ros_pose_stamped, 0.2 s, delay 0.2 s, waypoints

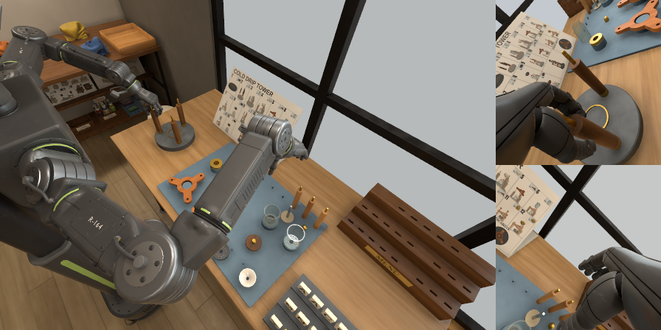R 519 -442 335, 0 0 -100, 100 0 0, 81, tips 13 -10 103, 18 89 104, 3 90 105, -11 90 102, -24 88 86. L 419 217 146, -2 1 -100, -63 78 2, 29, tips 13 -19 104, 20 -60 105, 5 -60 105, -8 -35 52, -18 -32 47. Base. Camera 169 -658 820, 44 44 -78, 74 -67 3
right_pose: {position: {x: 0.5186, y: -0.4418, z: 0.3353}, orientation: {x: -0.707, y: -0.707, z: 0.001, w: 0.001}}
right_gripper: {position: 0.0806}
right_thumb: {thumb_x: 0.0126, thumb_y: -0.0104, thumb_z: 0.1033}
right_index: {index_x: 0.0177, index_y: 0.0890, index_z: 0.1043}
right_middle: {middle_x: 0.0033, middle_y: 0.0896, middle_z: 0.1053}
right_ring: {ring_x: -0.0105, ring_y: 0.0899, ring_z: 0.1022}
right_little: {little_x: -0.0237, little_y: 0.0878, little_z: 0.0858}
left_pose: {position: {x: 0.4186, y: 0.2171, z: 0.1461}, orientation: {x: 0.333, y: -0.943, z: -0.009, w: 0.008}}
left_gripper: {position: 0.0287}
left_thumb: {thumb_x: 0.0126, thumb_y: -0.0188, thumb_z: 0.1043}
left_index: {index_x: 0.0195, index_y: -0.0598, index_z: 0.1054}
left_middle: {middle_x: 0.0051, middle_y: -0.0605, middle_z: 0.1053}
left_ring: {ring_x: -0.0080, ring_y: -0.0347, ring_z: 0.0519}
left_little: {little_x: -0.0176, little_y: -0.0320, little_z: 0.0472}
base: {forward: 0.0000, left: 0.0000, turn_left: 0.000}

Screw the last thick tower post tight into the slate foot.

right_pose: {position: {x: 0.5188, y: -0.4421, z: 0.3349}, orientation: {x: -0.707, y: -0.707, z: 0.001, w: 0.000}}
left_pose: {position: {x: 0.4201, y: 0.2137, z: 0.1485}, orientation: {x: 0.726, y: -0.687, z: -0.001, w: 0.003}}
left_gripper: {position: 0.0280}
left_thumb: {thumb_x: 0.0123, thumb_y: -0.0186, thumb_z: 0.1043}
left_index: {index_x: 0.0200, index_y: -0.0592, index_z: 0.1053}
left_middle: {middle_x: 0.0050, middle_y: -0.0604, middle_z: 0.1052}
left_ring: {ring_x: -0.0080, ring_y: -0.0347, ring_z: 0.0539}
left_little: {little_x: -0.0177, little_y: -0.0321, little_z: 0.0479}
base: {forward: -0.0004, left: -0.0001, turn_left: 0.000}
